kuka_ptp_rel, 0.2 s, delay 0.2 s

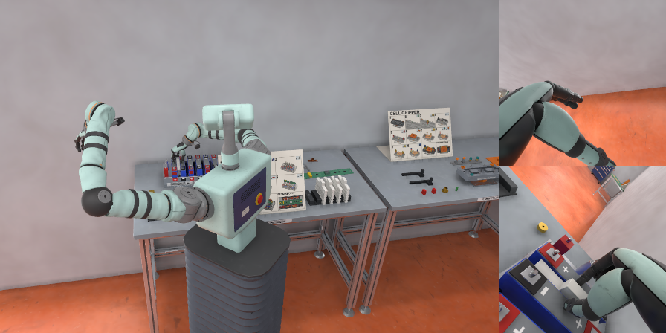R joints 51 63 -48 69 -97 59 125, 583 -353 110, 5 0 -100, 73 68 3, 14, tips 13 21 104, 13 57 106, 5 37 55. L joints 110 92 -57 107 140 -120 85, 400 300 527, 1 0 -100, -100 0 -1, 81, tips 13 10 103, 18 -89 104, 3 -90 105. Torso joints 317. Base. Camera -737 1125 1287, 44 -73 -52, -85 -53 4

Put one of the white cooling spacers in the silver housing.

R: PTP_REL {A1 1.26, A2 1.55, A3 0.02, A4 1.60, A5 -0.22, A6 1.51, A7 1.15}
R: GRIP(16.6)
R: SET_thumb({thumb_x -1.1, thumb_y 0.6, thumb_z 0.0})
R: SET_middle({middle_x 0.0, middle_y -0.6, middle_z 1.0})
L: PTP_REL {A1 -0.01, A2 0.06, A3 0.02, A4 0.03, A5 0.02, A6 0.02, A7 -0.02}
